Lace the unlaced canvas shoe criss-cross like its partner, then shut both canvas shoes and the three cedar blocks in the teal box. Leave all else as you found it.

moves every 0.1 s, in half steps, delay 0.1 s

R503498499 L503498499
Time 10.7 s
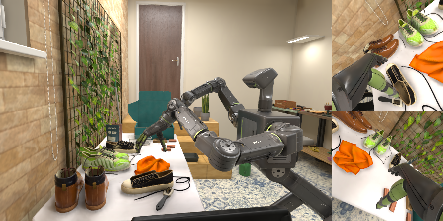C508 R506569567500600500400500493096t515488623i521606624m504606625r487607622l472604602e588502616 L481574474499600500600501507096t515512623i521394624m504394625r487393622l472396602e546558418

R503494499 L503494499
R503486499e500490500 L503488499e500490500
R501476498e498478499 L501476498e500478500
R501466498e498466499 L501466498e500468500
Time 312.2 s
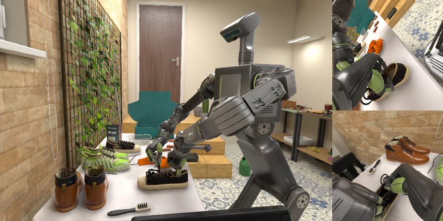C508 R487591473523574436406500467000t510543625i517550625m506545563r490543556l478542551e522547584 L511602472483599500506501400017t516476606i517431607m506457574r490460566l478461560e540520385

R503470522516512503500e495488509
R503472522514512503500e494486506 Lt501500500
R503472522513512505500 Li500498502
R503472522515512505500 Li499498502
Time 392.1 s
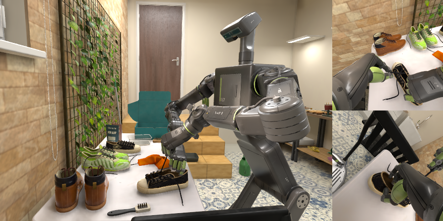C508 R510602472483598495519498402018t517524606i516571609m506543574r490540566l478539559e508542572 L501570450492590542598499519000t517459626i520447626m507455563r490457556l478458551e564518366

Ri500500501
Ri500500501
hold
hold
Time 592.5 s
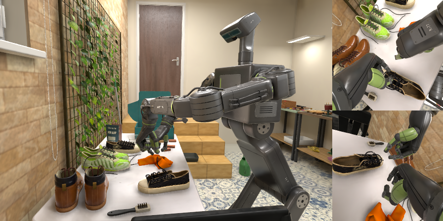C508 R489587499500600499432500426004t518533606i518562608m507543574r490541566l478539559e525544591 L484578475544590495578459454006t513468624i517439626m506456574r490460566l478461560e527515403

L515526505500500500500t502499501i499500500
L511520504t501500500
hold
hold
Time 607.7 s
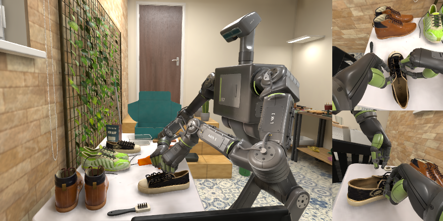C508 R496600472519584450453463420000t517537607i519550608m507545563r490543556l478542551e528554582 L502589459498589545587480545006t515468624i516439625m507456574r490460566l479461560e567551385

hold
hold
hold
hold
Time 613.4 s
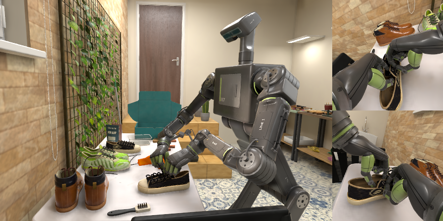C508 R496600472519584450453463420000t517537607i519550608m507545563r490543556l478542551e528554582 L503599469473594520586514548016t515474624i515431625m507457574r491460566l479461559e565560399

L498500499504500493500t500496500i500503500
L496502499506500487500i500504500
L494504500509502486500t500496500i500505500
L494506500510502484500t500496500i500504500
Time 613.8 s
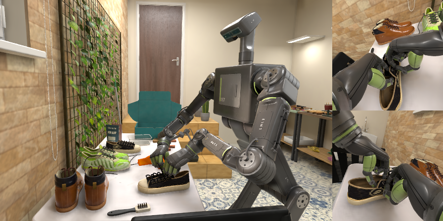C508 R496600472519584450453463420000t517537607i519550608m507545563r490543556l478542551e528554582 L502599469478595522587509548011t515472624i515434625m507457574r491460566l479461559e564560398

L494506498510500484500i500503500
L496504499509500486500t500499500
L500504500505502491500t500495499i501505499m500500499r499500499l500500499
Lt501489497i502510497m500500497r500500497l500500497
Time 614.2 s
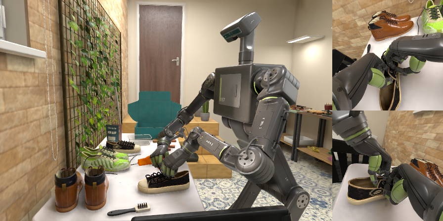C508 R496600472519584450453463420000t517537607i519550608m507545563r490543556l478542551e528554582 L501600469488595529588497548005t515468624i516440625m507457574r491460566l479461559e563559398

Lt501486495i502513495r500500497l501500497
Lt501489496m500500497r500500497l501499497
Lt499507502i498491503m499500502r500500502l500500502
L502498501t499509503i498489503r500500502l500500502
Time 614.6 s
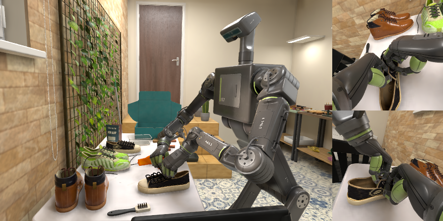C508 R496600472519584450453463420000t517537607i519550608m507545563r490543556l478542551e528554582 L501601469490595529588495547000t516461622i517447623m507457571r490460563l479461556e563558397

Lt499509503i498488503
Lt500503501i499491502m500500502r500500502l500500502
Lt500499500
Li499494501l500500501
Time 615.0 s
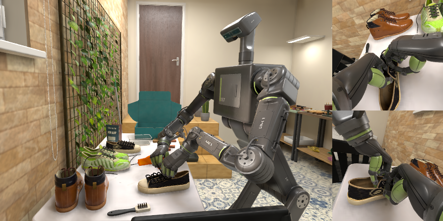C508 R496600472519584450453463420000t517537607i519550608m507545563r490543556l478542551e528554582 L501601469490595529588495547007t515469625i515439626m506456574r490460565l479461559e563559398

hold
Li499496501
Lt500497500i500500501
Lt500494500i501506500
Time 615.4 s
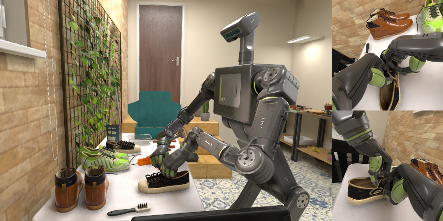C508 R496600472519584450453463420000t517537607i519550608m507545563r490543556l478542551e528554582 L501601469490595529588495547006t515468625i515437626m506457575r490460566l479461560e563559398

L500498500i501509499
Lt500495500i501509499
Lt500495500i501507499
Lt500495500i501506499
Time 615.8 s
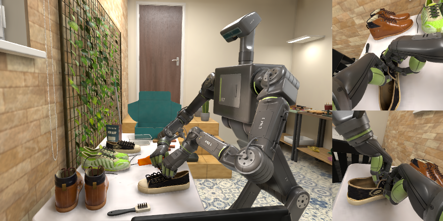C508 R496600472519584450453463420000t517537607i519550608m507545563r490543556l478542551e528554582 L501601469490595529588495547000t515462625i516445626m506457575r490460566l479461560e563559398

Lt500494500i500502500
Lt501493498i501507498m500500499r500500499
Lt501486495i502514495m500500497r500500497l500500497
Lt502481492i504519492l501500497
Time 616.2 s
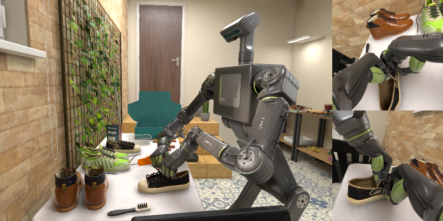C508 R496600472519584450453463420000t517537607i519550608m507545563r490543556l478542551e528554582 L501601469490595529588495547000t515459626i516447626m506457574r490460566l479461560e563559398

Lt502482493i503518493m500500497r500500497
Lt502486494i503515494m500500497r500500497l501499497
Lt503492497i501509497m500500497r500500497
Lt504493498i501507497m500500497r500500497
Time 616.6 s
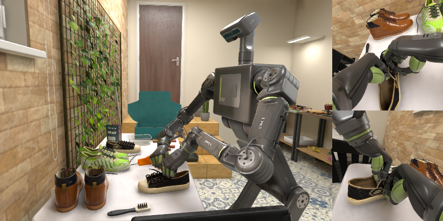C508 R496600472519584450453463420000t517537607i519550608m507545563r490543556l478542551e528554582 L501601469490595529588495547000t512455624i518451625m506456571r490460563l479461556e563559398

Lm500500497r500500497l500500498
Lm500500497r500499498l500500498
Lm500500497l500499498
Lm500499498r499499499l500499499
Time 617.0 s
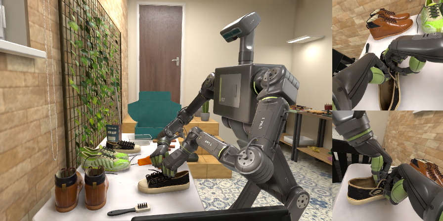C508 R496600472519584450453463420000t517537607i519550608m507545563r490543556l478542551e528554582 L501601469490595529588495547000t511459625i518452625m506456567r491460559l479460553e563559398

Lr499499499
hold
Lt505493499i500502499m500500502r500499501l500500501
Lt505502500i499494501m500501505r500500502l501502503
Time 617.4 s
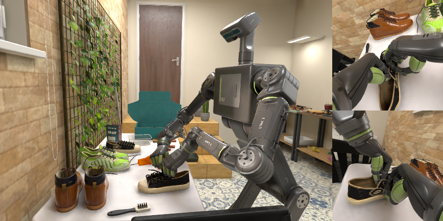C508 R496600472519584450453463420000t517537607i519550608m507545563r490543556l478542551e528554582 L501601469490595530588495547000t511459625i518452625m506456565r490459558l479459552e563559398

Lt504508499i498487501m500500506r500501506l501502505
Lt504508499i497483501m500500506r500500504l500501503
Li498488499m500500505r500500504l500500502
Lm500500502r500500502l500500502
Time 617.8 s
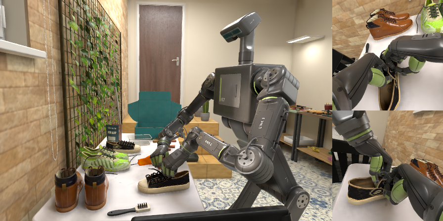C508 R496600472519584450453463420000t517537607i519550608m507545563r490543556l478542551e528554582 L501601470490595530588495547003t515466624i516441625m506456572r490459563l479461557e563559398

Li499496500m500500502r500500502
Lr500500502l500500502
R503498499 L501496498i499496501
R503498497 L503494497
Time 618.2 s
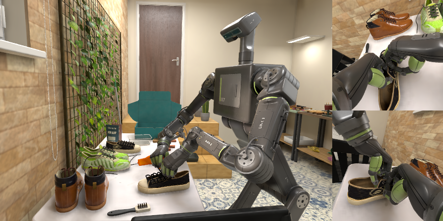C508 R496600472519584450453463420000t517537607i519550608m507545563r490543556l478542551e528554582 L501601470490595529588495547005t515468624i516438625m506456574r490459566l479461559e563559398

R504500495 L503492497e493494496
L503490497m500501501
Lm500501500
hold
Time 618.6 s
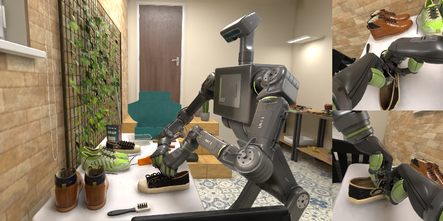C508 R496601472519584450453463420000t517537607i519550608m507545563r490543556l478542551e528554582 L501599469490595529588495547006t515468624i515437625m506456575r490459566l478461559e562558397

Li499499501m500500499
hold
R503498499
hold
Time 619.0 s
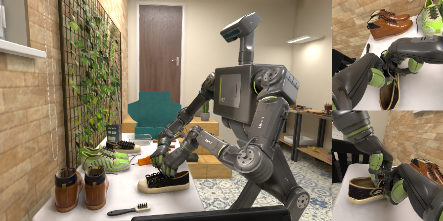C508 R496601472519584450453463420000t517537607i519550608m507545563r490543556l478542551e528554582 L501599469490595529588495547006t515468624i515436626m506457574r490459566l478461559e562558397

Li499500500
Li500501499
hold
hold
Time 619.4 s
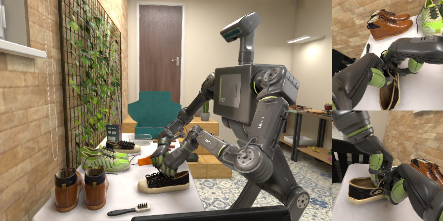C508 R496601472519584450453463420000t517537607i519550608m507545563r490543556l478542551e528554582 L501599469490595529588495547006t515468624i515438625m506457574r490459566l478461559e562558397

hold
hold
hold
hold
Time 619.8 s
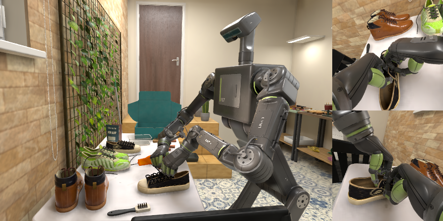C508 R496601472519584450453463420000t517537607i519550608m507545563r490543556l478542551e528554582 L501599469490595529588495547005t515468624i515438625m506457574r490459566l478461559e562558397

hold
Li499499501
hold
L501498498499502502500
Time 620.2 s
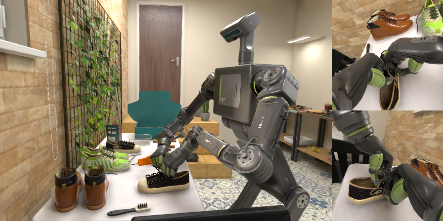C508 R496601472519584450453463420000t517537607i519550608m507545563r490543556l478542551e528554582 L501599469490595529588495547006t515468624i515438626m506457574r490459566l478461559e562558397

L499496496501504504500
L501496492502508507500
L501496492501510509500i499500500
L501496492501508509500
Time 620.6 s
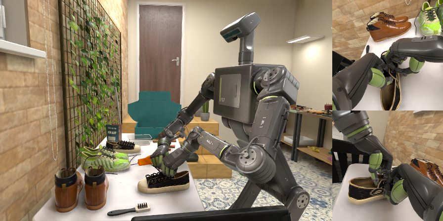C508 R496601472519584450453463420000t517537607i519550608m507545563r490543556l478542551e528554582 L501599468488594530590498543005t515468624i515438626m506457574r490459566l478461559e563557395

hold
L501498498
hold
Li499498499
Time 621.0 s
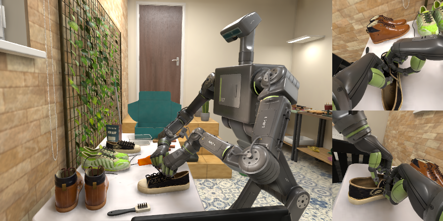C508 R496601472519584450453463420000t517537607i519550608m507545563r490543556l478542551e528554582 L501599468486594531591500541005t515468624i515439626m506457574r490459566l478461559e565557393

hold
hold
hold
Li499496501
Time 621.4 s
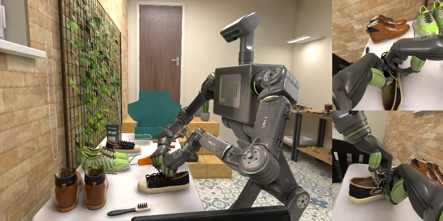C508 R496601472519584450453463420000t517537607i519550608m507545563r490543556l478542551e528554582 L501599468486594531591500541005t515468624i516440624m506457574r490459566l478461559e564557393

hold
hold
hold
Li499497501
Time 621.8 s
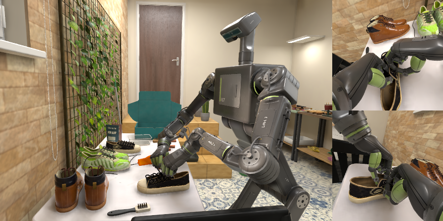C508 R496601471519584450453463420000t517537607i519550608m507545563r490543556l478542551e528554582 L501599468486594531591500541005t515468624i515439625m506457574r490459566l478461559e564557393

hold
L498498499i499497501
L496498501t500499500i500500501
L496498501t500496500i501505500
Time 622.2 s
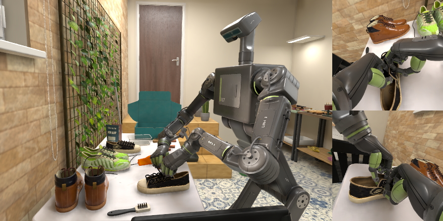C508 R496601471519584450453463420000t517537607i519550608m507545563r490543556l478542551e528554582 L500599468486594531591500541006t515468624i515438626m506457574r490459566l478461559e564557393

L497498501i501507499
Lt500496500i501507499
Lt500496500i500505500
Lt500495500i500504500
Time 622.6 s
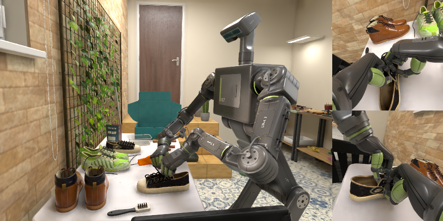C508 R496601472519584450453463420000t517537607i519550608m507545563r490543556l478542551e528554582 L500599468486594531591500541000t514465624i516445625m506457574r490459566l478461559e564557394

Lt501495500i501505500
Lt501495500i501505499
Lt501497499i501503499
Lt501491497i501509497m500500499r500500499l501500499
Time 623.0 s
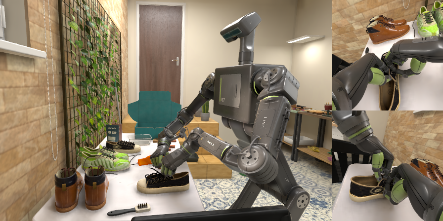C508 R496601472519584450453463420000t517537607i519550608m507545563r490543556l478542551e528554582 L500599468486594531591500541000t514462625i517447626m506457574r490459566l478461559e564557394

Lt502487496i502513496m500500497r500500497l501500497
Lt501491497i501509497
Lm500500497r500500497
Lm500500497r500500497l500500498
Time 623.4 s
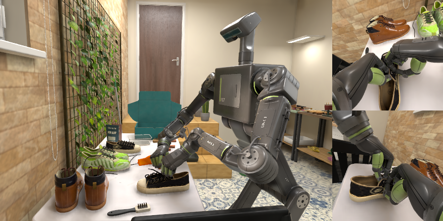C508 R496601472519584450453463420000t517537607i519550608m507545563r490543556l478542551e528554582 L500599468486594531591500541000t514461625i516448626m506457572r490459563l479461557e564557394

Lt502492498m500500497l500500498
Lm500500497r500500497l500500498
hold
Lm500500497r500499498l500499498
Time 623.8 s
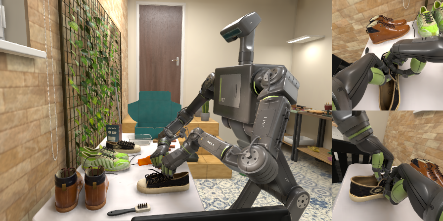C508 R496601472519584450453463420000t517537607i519550608m507545563r490543556l478542551e528554582 L500599468486594531591500541000t514461625i516448626m506457568r490460560l479461554e564557394

Rt501508495i501494495m500500501r500500501l500499501
Rt501502498i500503498m500498504r500500503l500500503
Rt500496500i498510500m499499509r500498508l501498507
Rt499494501i496512501m499501508r500498505l501498507
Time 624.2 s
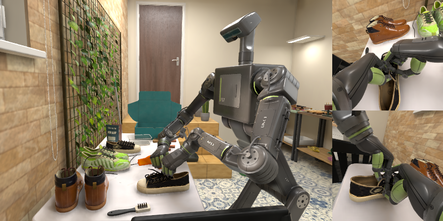C508 R496601472519584450453463420000t518537606i522552607m507544566r490542558l478541553e528554582 L500599468486594531591500541000t514461625i516448626m506457565r490459559l478460553e564557394

Rt499493501i497510501m500500506r500499503
Rm500500504r500500502
Rt500499500i499501500m500500502l500500501
Rm500500501r500500502
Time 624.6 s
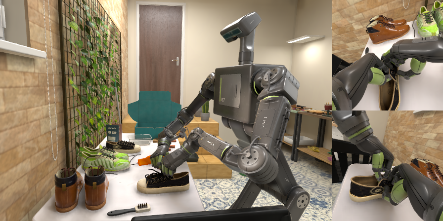C508 R496601471519584450453463420007t517531606i518563607m506544574r490541563l479539559e528554582 L500599468486594531591500541000t514461625i516448626m506457565r490459559l478460553e564557394

R500490506r500500502
R497478516
R490472522503502499500
R486472523508506496500t500502500i500498500
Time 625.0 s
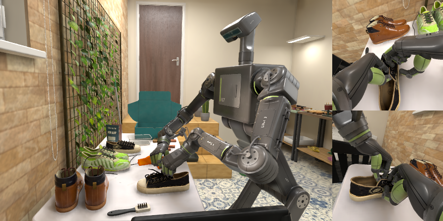C508 R495598474519584450453463420007t518531607i518563608m506544574r490541566l478539559e528553583 L500599468486594531591500541000t514461625i516448626m506457565r490459559l478460553e564557394

R476472519518510491500t500505500i501495500
R464474517528516486500
R454486504526518486500i501495500
R448502484521516488500i500495500
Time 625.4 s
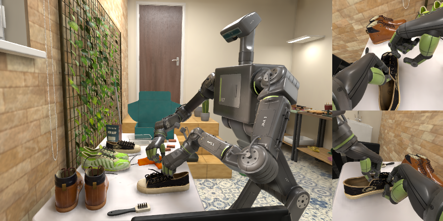C508 R489593478522589461443479420001t518535607i519559608m506544574r490541566l478539559e525549585 L500599468486594531591500541000t514461625i516448626m506457565r490459559l478460553e564557394

R446512471518512491500t500501500i500495500
R447516463515510493500t500497500i500495500
R449516464515510493500t500500499i500498499
R449516464515510494500i500498500
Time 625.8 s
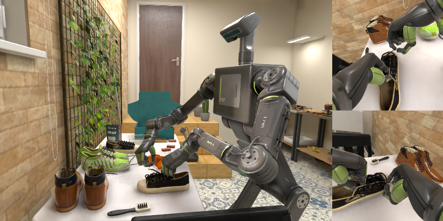C508 R477596472526592470435494424000t518535607i519553608m506543574r490541566l478539559e518552574 L500599468486594531591500541000t514461625i516448626m506457565r490459559l478460553e564557394

R464510475510506497500t500504500i500498500
R487504489t500504500
Rt500504500
Rt500504500
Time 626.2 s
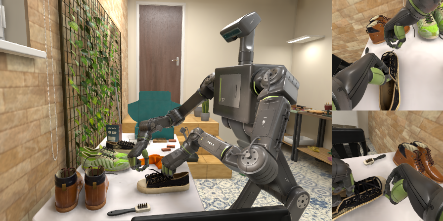C508 R471599468528593474432500426000t518538606i519552608m506543574r490541566l478539559e513552564 L500599468486594531591500541000t514461625i516448626m506457565r490459559l478460553e564557394

Rt500504500
Rt500501499i501497498
R500498500t501501499m500500497r500500498l500500498
Rr500500497
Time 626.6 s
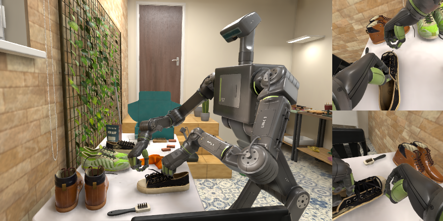C508 R471599469527593474432500426000t517540606i519552608m506543574r490541566l478539559e513552564 L500599468486594531591500541000t514461625i516448626m506457565r490459559l478460553e564557394

R500498500t500502499m500500497l501500497
Rm500500497r500500497
Rl500501498
Rm500500498
R501498496504494501500r499501499
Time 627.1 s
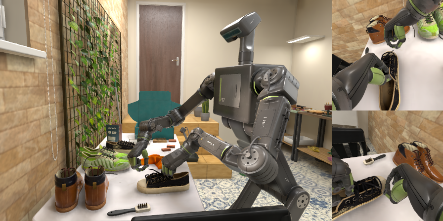C508 R471599469527593474432500426000t517540606i520551608m506544569r490541561l479540556e513552564 L500599468486594531591500541000t514461625i516448626m506457565r490459559l478460553e564557394

R502504488513474506500
R501510479520456511500
R500512475523450512500
R500510475521450512500
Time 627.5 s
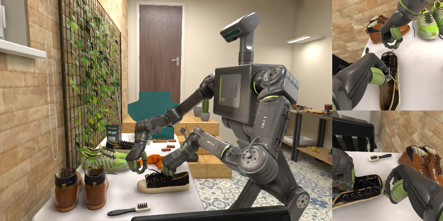C508 R471601466527596490450505413000t517540606i520551608m506544569r490541561l478540555e508550559 L500599468486594531591500541000t514461625i516448626m506457565r490459559l478460553e564557394

R503512478518456510500
R506514483514466509500
R505518491509482505500
R506520496
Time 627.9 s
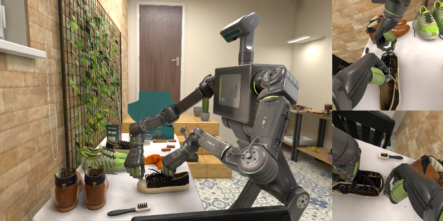C508 R471604462521597509477514404000t517540606i520551608m506544569r490541561l478540555e503546547 L500599468486594531591500541000t514461625i516448626m506457565r490459559l478460553e564557394

R507522498
R507518498t500501499
R506512502
Ri500499500
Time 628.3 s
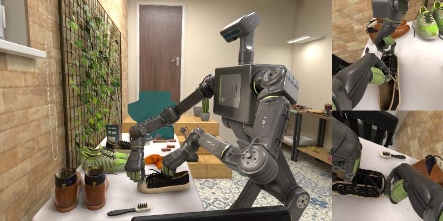C508 R471607462520598509477514404000t517539606i520550606m506544568r490541561l478540555e503547545 L500599468486594531591500541000t514461625i516448626m506457565r490459559l478460553e564557394

hold
hold
hold
Ri500500501 L507498498494502500500t502491497i502509497m500499500r499499499l500499500
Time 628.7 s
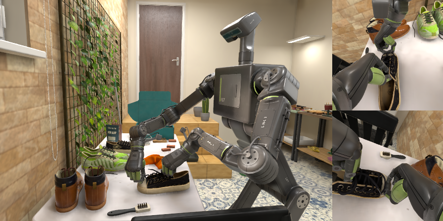C508 R472608462520598509477514404000t517539606i520550606m506544568r490541561l478540555e504547545 L500599468486594531591500541000t514461625i516448626m506457565r490459559l478460553e564557394

Rt500501499 L512498496489504501500t502490497i502510497m500499499l500499499
L513496494487506502500r500499498
L513496494487504502500m500499498r500499498
L515496494489500501500
